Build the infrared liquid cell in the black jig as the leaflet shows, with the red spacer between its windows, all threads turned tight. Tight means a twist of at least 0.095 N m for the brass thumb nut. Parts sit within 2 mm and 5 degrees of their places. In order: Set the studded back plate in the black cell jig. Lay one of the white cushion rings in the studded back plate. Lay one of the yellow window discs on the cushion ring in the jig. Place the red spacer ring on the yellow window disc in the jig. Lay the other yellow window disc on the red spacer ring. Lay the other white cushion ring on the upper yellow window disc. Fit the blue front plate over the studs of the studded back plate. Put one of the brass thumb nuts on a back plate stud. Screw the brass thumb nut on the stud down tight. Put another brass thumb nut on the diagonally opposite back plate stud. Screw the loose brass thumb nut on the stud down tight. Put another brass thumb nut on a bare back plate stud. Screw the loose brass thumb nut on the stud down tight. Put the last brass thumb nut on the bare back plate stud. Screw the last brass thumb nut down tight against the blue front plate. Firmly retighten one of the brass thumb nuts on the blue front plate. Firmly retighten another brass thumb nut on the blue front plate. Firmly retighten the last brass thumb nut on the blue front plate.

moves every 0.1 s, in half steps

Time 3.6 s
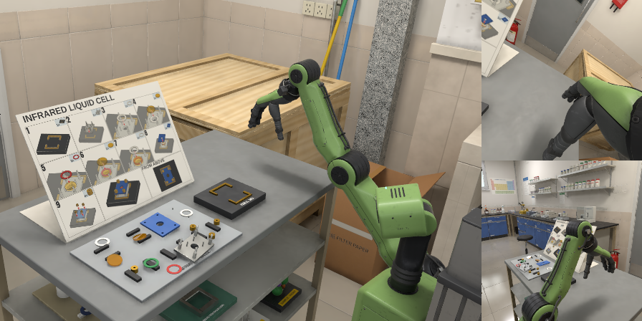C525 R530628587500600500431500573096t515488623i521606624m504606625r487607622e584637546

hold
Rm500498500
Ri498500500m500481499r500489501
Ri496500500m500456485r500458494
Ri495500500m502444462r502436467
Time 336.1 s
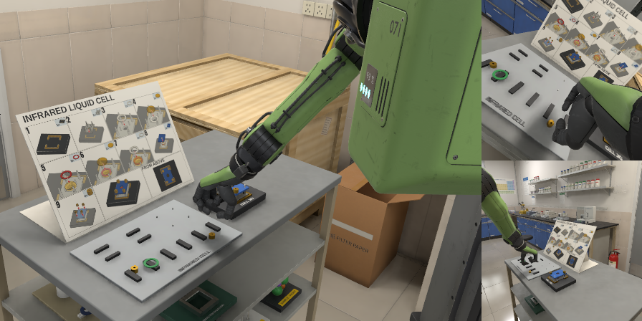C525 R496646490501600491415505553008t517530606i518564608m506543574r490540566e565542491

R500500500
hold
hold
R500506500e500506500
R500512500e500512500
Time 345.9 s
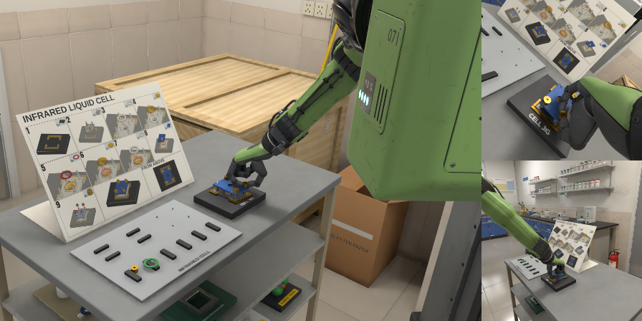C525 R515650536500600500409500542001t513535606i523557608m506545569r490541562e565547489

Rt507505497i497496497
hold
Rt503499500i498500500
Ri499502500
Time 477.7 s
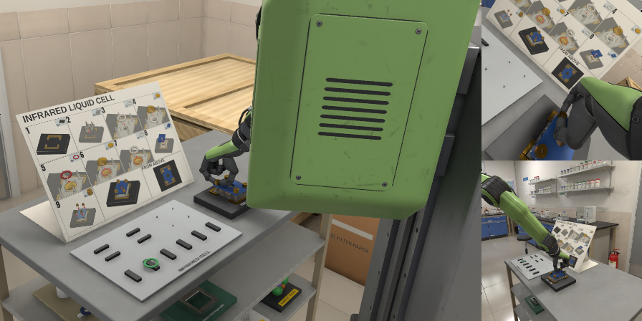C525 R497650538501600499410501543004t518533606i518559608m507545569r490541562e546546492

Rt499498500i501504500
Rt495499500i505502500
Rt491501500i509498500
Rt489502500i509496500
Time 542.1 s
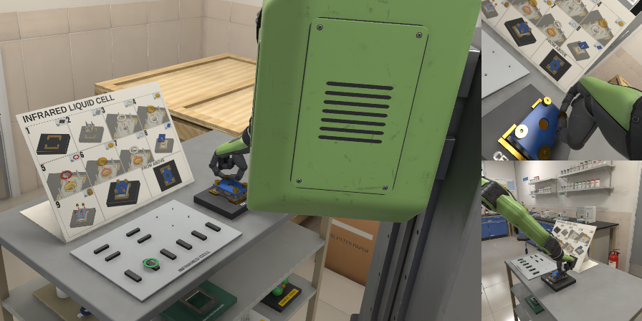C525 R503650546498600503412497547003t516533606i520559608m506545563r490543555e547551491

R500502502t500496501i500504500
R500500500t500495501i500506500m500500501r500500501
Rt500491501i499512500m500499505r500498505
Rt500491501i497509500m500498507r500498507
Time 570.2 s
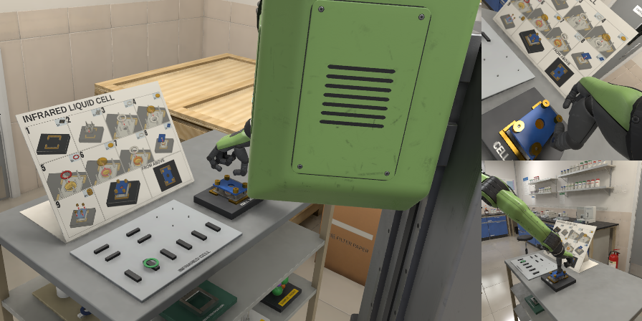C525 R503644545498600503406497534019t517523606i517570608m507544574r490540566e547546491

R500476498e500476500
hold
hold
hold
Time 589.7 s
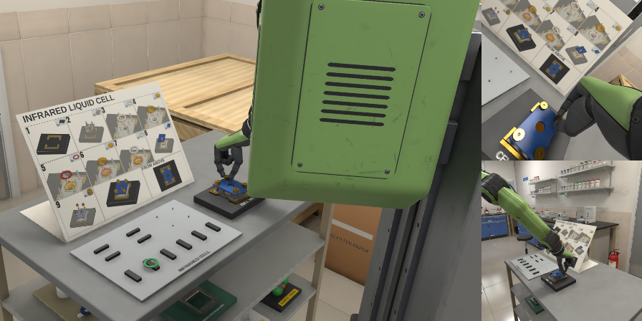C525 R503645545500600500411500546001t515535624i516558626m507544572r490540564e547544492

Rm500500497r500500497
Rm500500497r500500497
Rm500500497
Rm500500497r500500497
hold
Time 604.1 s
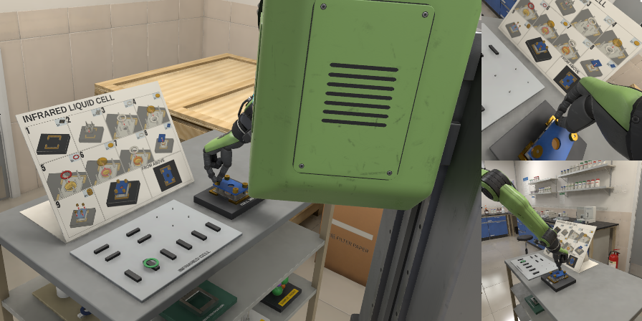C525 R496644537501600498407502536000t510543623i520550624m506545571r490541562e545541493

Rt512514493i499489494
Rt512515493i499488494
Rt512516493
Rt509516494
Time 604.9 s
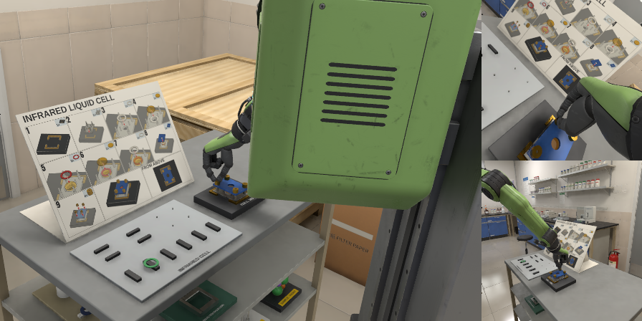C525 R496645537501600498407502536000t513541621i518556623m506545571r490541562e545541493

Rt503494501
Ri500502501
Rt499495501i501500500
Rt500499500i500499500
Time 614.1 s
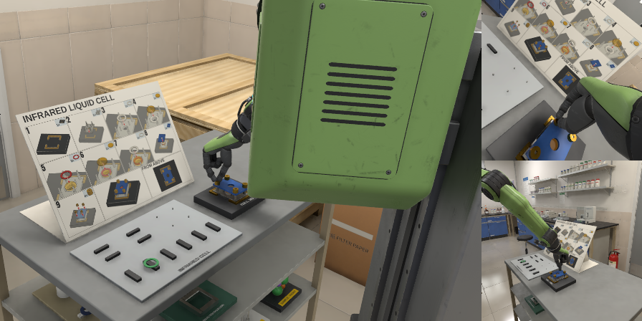C525 R496645537501600499407501536000t509541623i518552623m507545570r490541562e545542493

Rt507494501i497508502
Rt508491501i498511502
Rt507490502i498512502
Rt500491502i501509502
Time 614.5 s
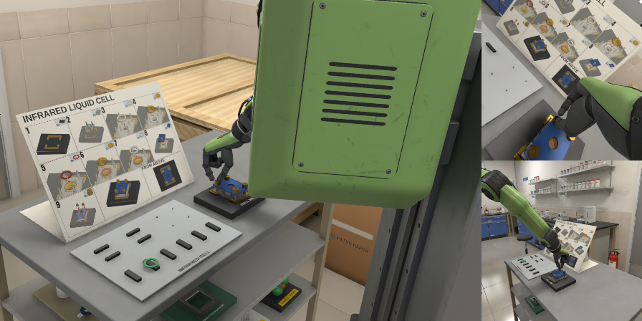C525 R496645538501600499407501536000t515539622i516562625m507545570r490541562e545542493

Rt493493502i507501500
Rt489497502i511496500
Rt488499502i510494499
Rt494502502i504493499
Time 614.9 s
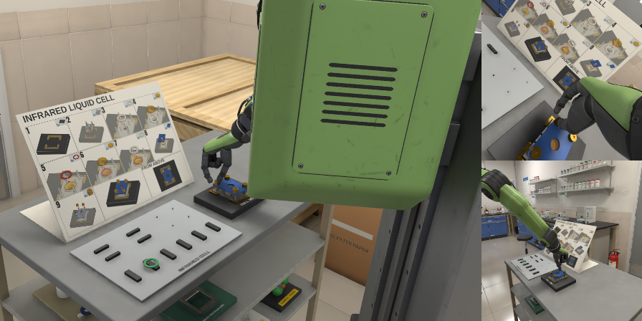C525 R496644537501600499407502536000t508541623i527558625m507545570r490541562e545541493

Rt501506500i497488497
Rt508510498i493484495
Rt512506499i495489497
Ri497494498
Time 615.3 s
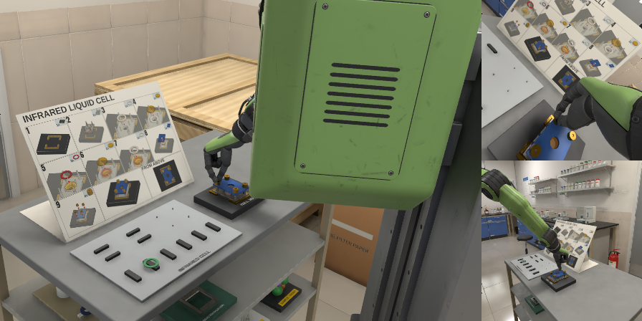C525 R496644537501600499407502536000t510544624i523549624m507545570r490541562e545541493

Rt510506498
Rt510508496i497494496
Rt511509495i497493495
Rt511510495i497492495
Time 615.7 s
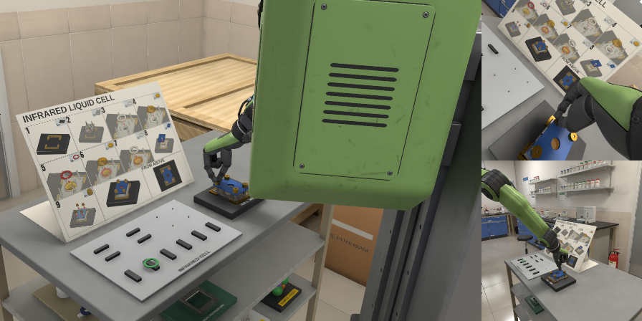C525 R496645537501600498407502536000t509543623i521550623m507545570r490541562e545541493

Rt512512495
Rt512513495
hold
Rt509512495
Rt509504498i498499499
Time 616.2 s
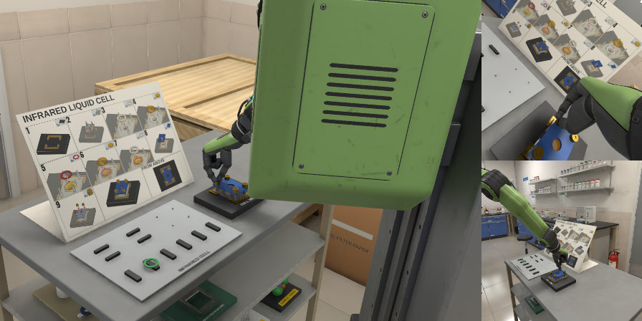C525 R496645536501600498407502536000t507542622i519550623m507545570r490541562e545542493

Rt510494501i497509502
Rt510490502i496514503
hold
Rt503491502i499508501
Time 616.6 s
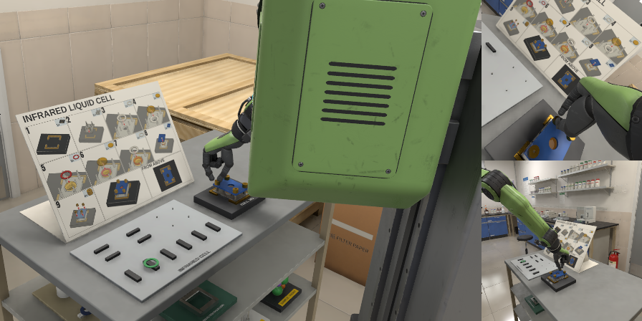C525 R496645538501600499407502536000t515539621i515562625m507545570r490541562e545541493

Rt500491503
Ri502501500
Rt500499500i500499500
Rt501495501i499499500m500500502r500499503
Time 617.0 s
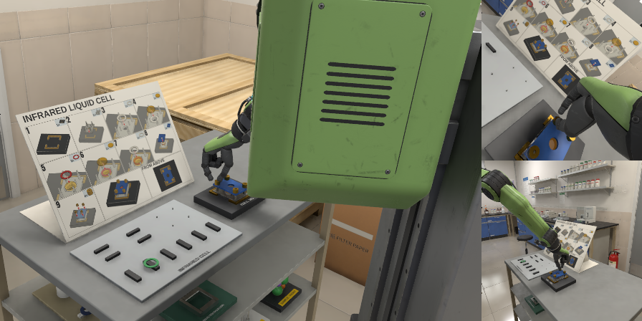C525 R496645538501600499407502536000t514539621i516563625m507545570r490541562e545541493

Rt501491502m499499504r500499504
R500500502t500489504i499500500
Rt501487504
Rt500487504
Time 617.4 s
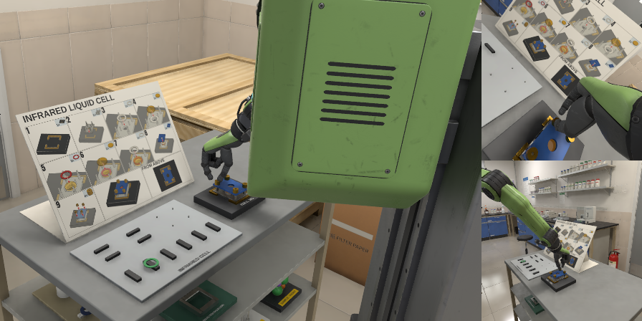C525 R496644538501600499407502536003t515536623i515563625m506544574r490540566e545541493

Rt500488503
Rt500487503
R507506497t500487503
Rt501500500
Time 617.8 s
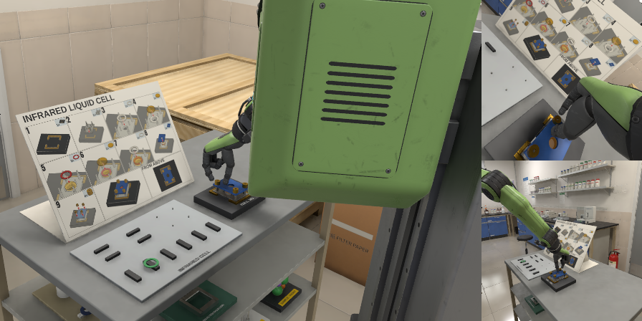C525 R496645538501600499407502537016t515523626i515563625m506544574r490540566e545542493

Rt500506499
Rt500504498i500503500
hold
Ri500503500
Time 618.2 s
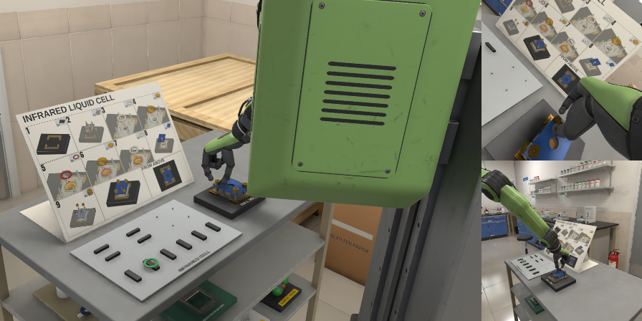C525 R496645538501600499407502537012t515527624i515565625m506544574r490540566e545542493

hold
hold
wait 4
R500502498
R503506496
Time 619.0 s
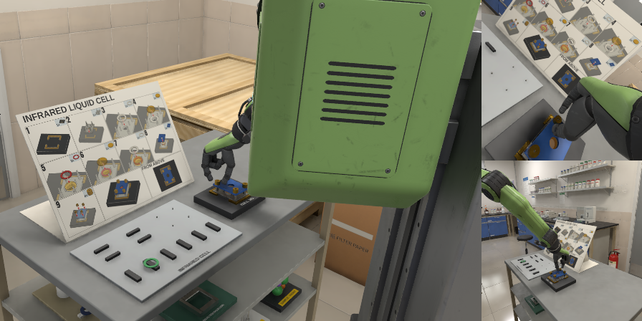C525 R496645538501600499407501537013t515527624i515566625m506544574r490540566e545542493

R503506496502500502500
hold
hold
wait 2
Rt500504500i500496500
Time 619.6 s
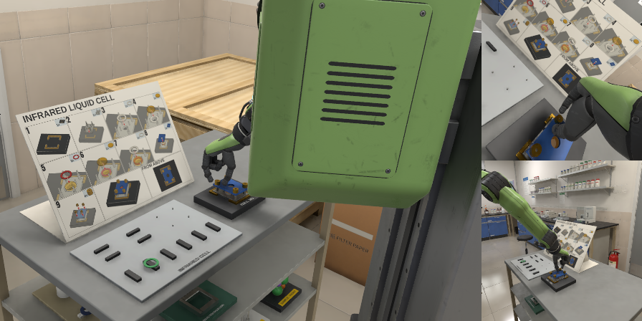C525 R497646538500600499407501537014t515527624i515566625m506544574r490540566e546543492

hold
Rt500504500i500496500
Rt500504500i500496500
Rt500504500i500496500
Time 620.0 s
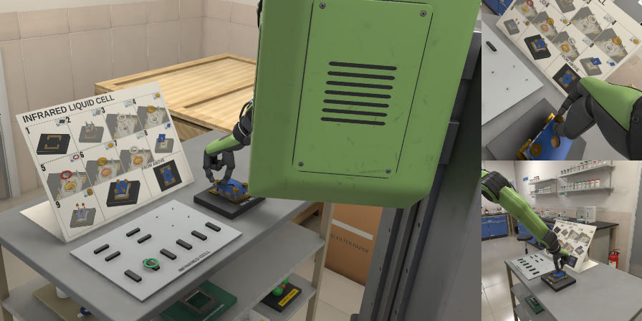C525 R497646538500600499407501537008t515530624i516562625m506544574r490540566e546543492

Rt500504500i500495500
Rt500505500i500499500
Rt500505500
Rt500506500i500501500
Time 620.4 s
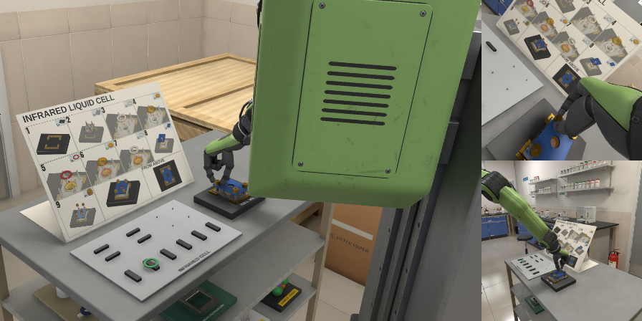C525 R497646538500600499407501537005t514532625i516560626m506544574r490540566e546543493

Rt501507500
Rt501503499i500498499
Rt501508497i501491497m500500499r500500499
Rt502514495i503485495m500500497r500500497
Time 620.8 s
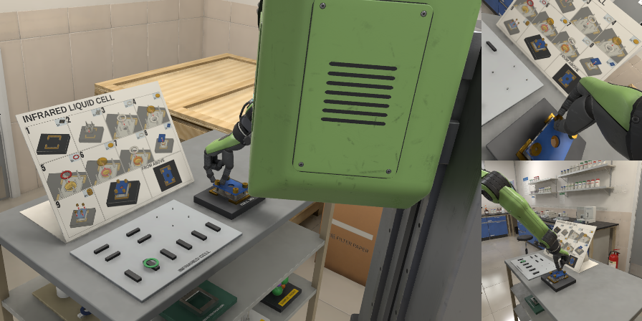C525 R497646538501600499407501537003t514534625i516560625m506544574r490540565e546543493

Rt502519493i503482493
Ri503483494m500500497r500500497
Rm500500497r500500497
Rt503518494m500500497
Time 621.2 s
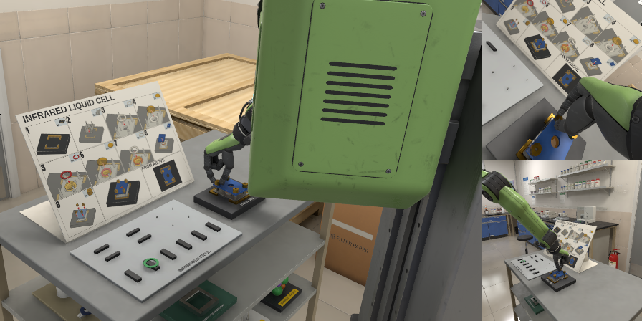C525 R497646538500600499407501537001t514535624i517559625m506544570r490540561e546543492

Rm500500497r500500497
hold
Rm500500497r500501497
hold
hold
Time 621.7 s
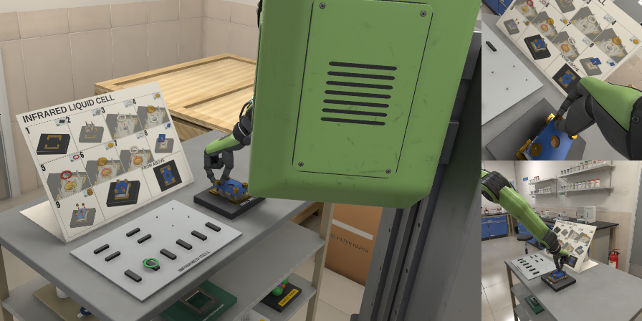C525 R497646538500600499407501537001t514535624i517558625m506544566r490541557e546543492

Rt504518494m500500497r500501498
hold
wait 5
Rt502511496i501490496m500500501r500500501
Rt500497500i501503500m500500502r500499502
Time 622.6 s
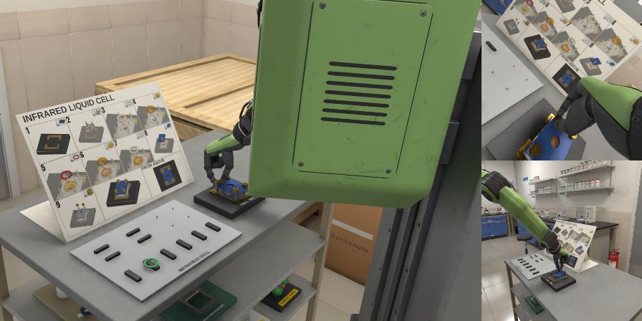C525 R497646538500600499407501537001t514535624i517559625m506544564r490542556e546543492

Rt499495500i502505500m500500503r500499503
Rt495497500i505503500m500500503
Rt491501500i508499500r500500502
R500500500t489505500i509495500m500500502
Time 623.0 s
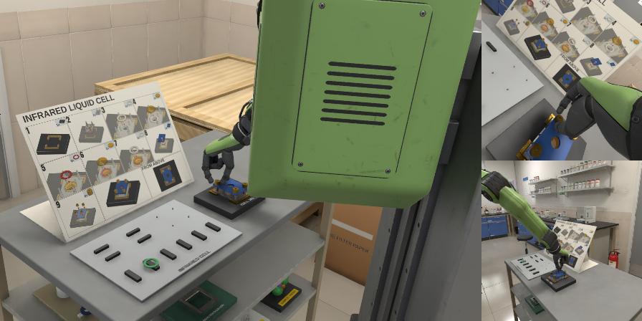C525 R496646538500600499407501537006t511532624i522562625m506544567r490541559e546543492

Rt492506500i507493500r500500502
Rt500509500i501491499m500500502
Rt509513498i495487496
Rt514516497i492484494
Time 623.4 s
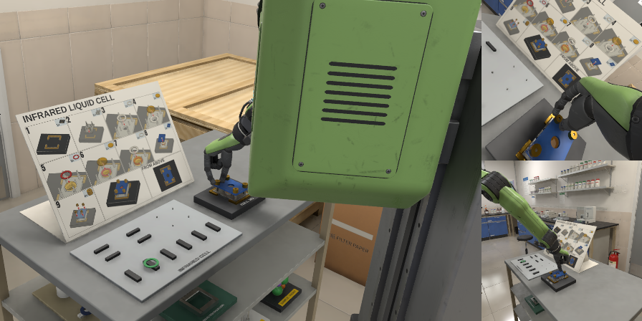C525 R497646538500600499407501537000t505539625i527552625m506544569r490541561e546543492

Rt515509498i494490496
Rt515509498m500500501r500500501
Rt515510497
Rt515512496i496489494
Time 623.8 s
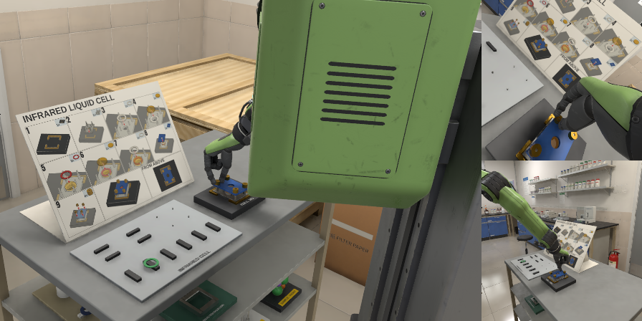C525 R496646538500600499407501536000t506539624i524553625m506544570r490541562e546543492

Rt515514495i496488494
Rt515515494i496487493
Rt516516494
hold
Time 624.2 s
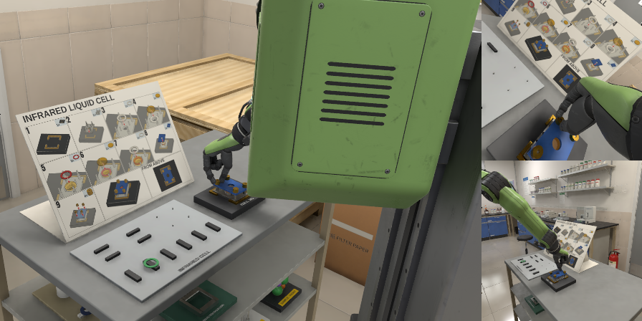C525 R496646537500600499407500536000t503537623i519553624m506544570r490541562e546543492

Rt518518494
Rt513498501i497506501
Rt514494501i497509501
Rt513494501i497509501
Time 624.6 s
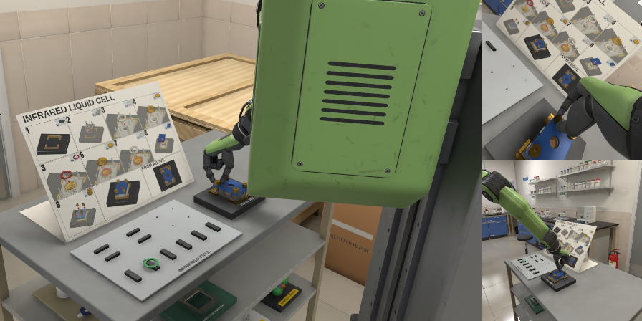C525 R497646538500600500407500536004t512533624i516560625m506544570r490541562e546543492

Rt504496501i502504501
Rt494500501i507501501
Rt489504500i511496500
Rt488506500i510493500
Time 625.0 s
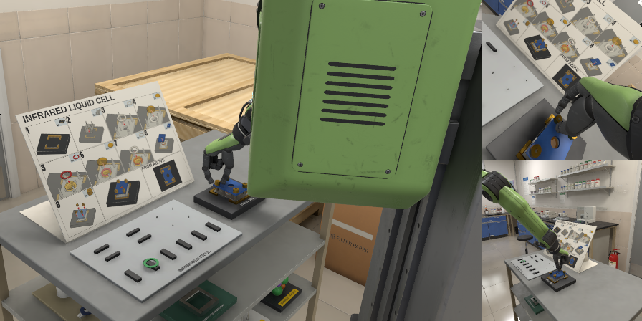C525 R497646538500600499407501537004t507534625i525561626m506544570r490541562e546543492

Rt495508500i504492499
Rt505511499i497489497
Rt513515497i493485494
Rt516510498i494488496
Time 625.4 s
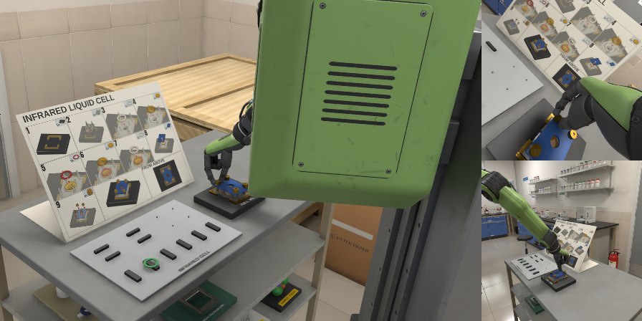C525 R497646538500600499407501537000t506540624i525554625m506544570r490541562e546543492

Ri495489496
Rt515509498
Rt515511496i496488494
Rt515513495
Rt515514494i496486493
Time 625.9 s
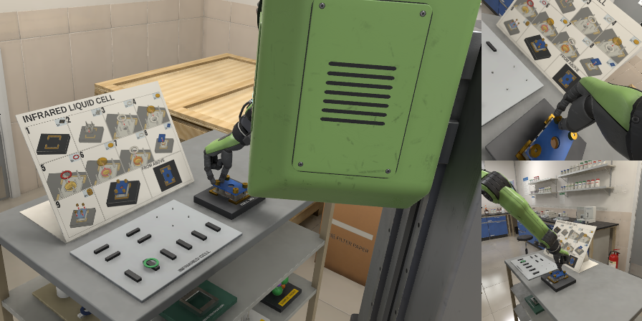C525 R496646538500600499407500536000t506539624i523554625m506544570r490541562e546543492

Rt515515494
Rt515516494
Ri499484493
Rt509515495
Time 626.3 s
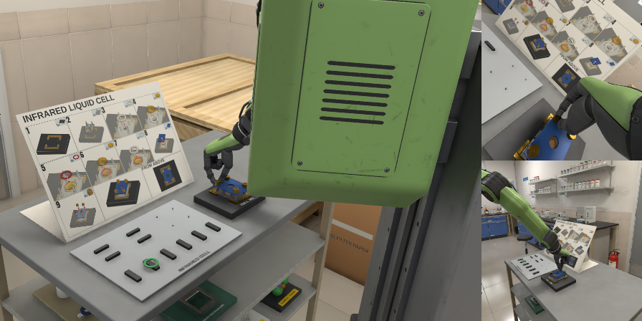C525 R496646538500600500407500537000t509539623i519556625m506544570r490541562e546543492

Rt508508497i499491496
Rt508497500i499501499
Rt508491501i499507500
Rt506491502
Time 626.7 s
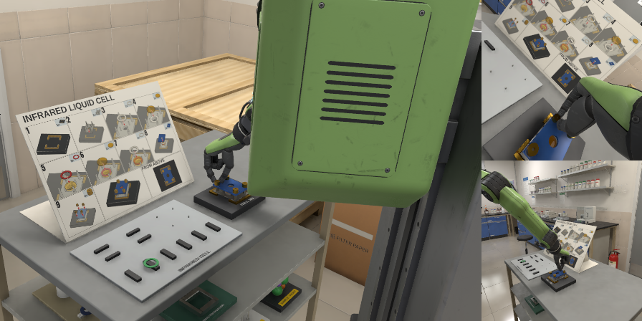C525 R497646538500600500407501537000t511537623i516559625m506544570r490541562e546543492

Ri500505501
Rt500498501i501502501
Ri502501500
Rt501500500i499500500
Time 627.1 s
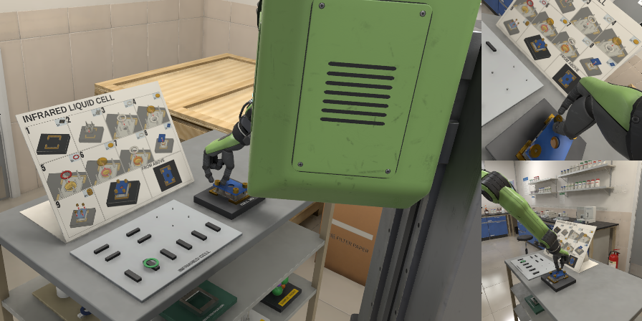C525 R496646538500600499407501537009t515530625i517563626m506544570r490541562e546543492

Rt500500499i499500500m500500502r500499502
Rm500499504r500499504
Ri499500500r500499504
R500494500m500500502
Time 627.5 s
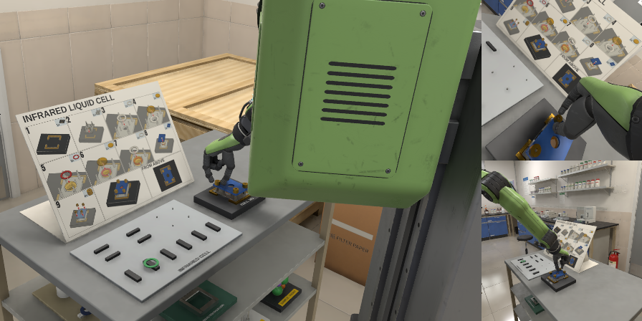C525 R497646538500600499407501537008t515530624i516564626m506543574r490540565e546543492

R500480500t500500501e500480500
R500462498e500462502
R500450498e498450502
R500448498e498448502
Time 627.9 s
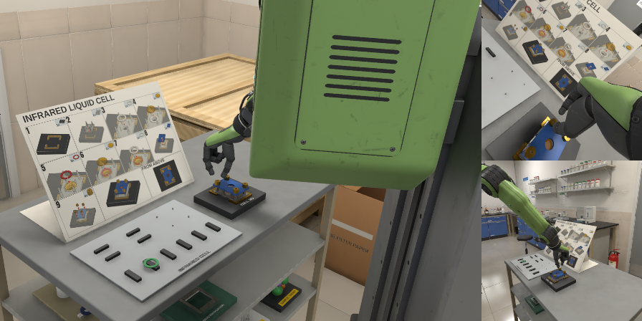C525 R497639538500600499407501537009t515530625i515564626m506544574r490540566e546536493

R500454498e500454500
R500468498e502468498
hold
hold
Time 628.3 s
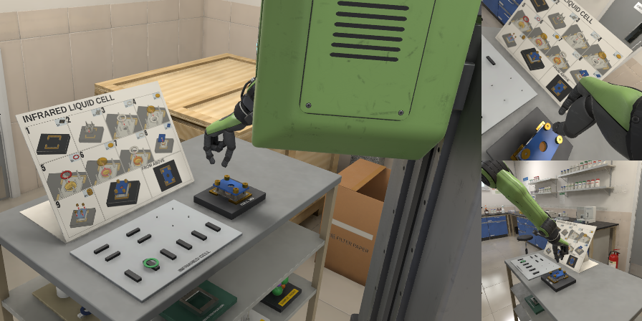C525 R497632538500600500407500537008t515530625i515564626m506544574r490540566e546529492

hold
hold
R500498500
R505500497t500497500i500503500
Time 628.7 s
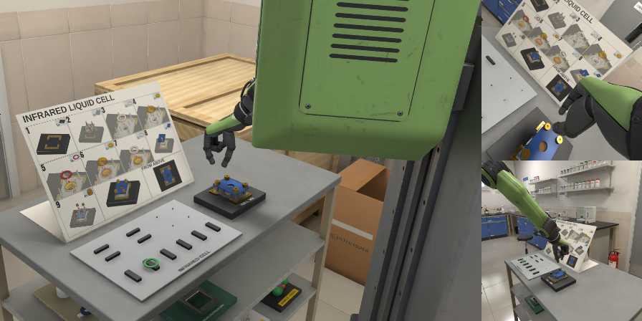C525 R496633538500600499407500537008t515530625i515564626m506544574r490540566e546529492

R516508489498500498500
R528518478496498497500
R533520473494498497500
R533520473494496497500
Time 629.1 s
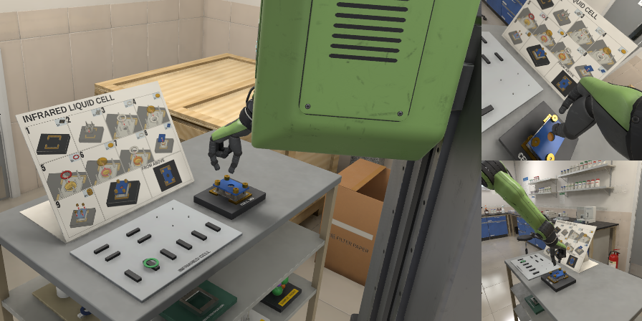C525 R501636534502600497407503536013t515527625i515566626m506544574r490540566e548530491

R533520473
R531524475498498498500
R526530478502500500500
R519532483506502503500
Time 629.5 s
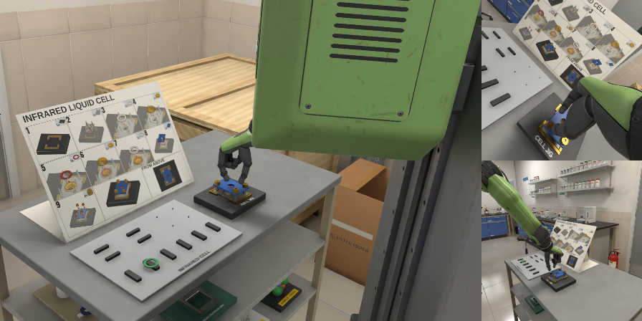C525 R508641529503600496406504534013t515527625i515566626m506544574r490540566e553534489

R510524491
R503514496504500503500
R500510500504500503500
R500510500
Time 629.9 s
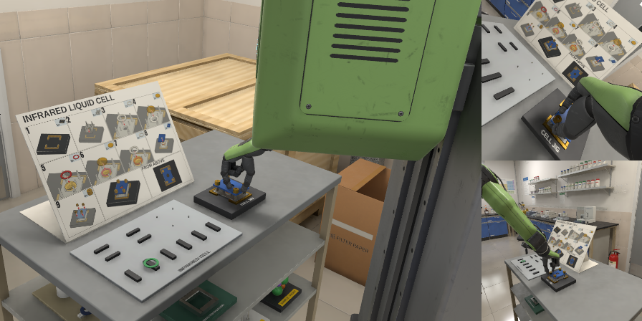C525 R509645528501600499406501535013t515527625i515566626m506544574r490540566e555539486

hold
hold
R498500500500500500500
R498500500t500502500i500499500
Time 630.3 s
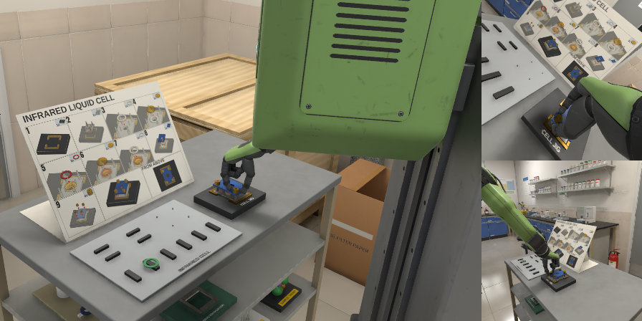C525 R509646528500600500406500535013t515527625i515566626m506544574r490540566e555540485

Rt500507500i500495500
hold
Rt500507500i500494500
Rt500506500i501494500
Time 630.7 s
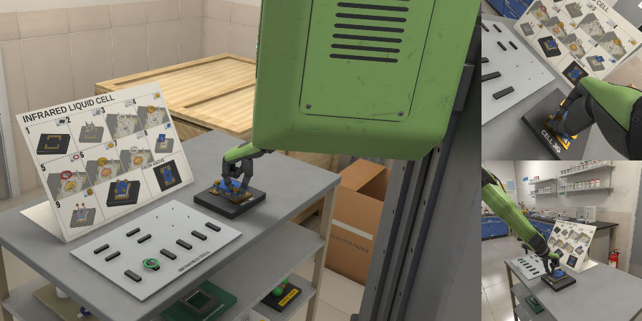C525 R509646528500600500406500535004t515533625i515561626m506544574r490540566e555540485

Rt500501499i501494500
Rt500506498i501494498
Rt501513495i502489495m500500497r500501498
Rt502520493i503484493r500500497
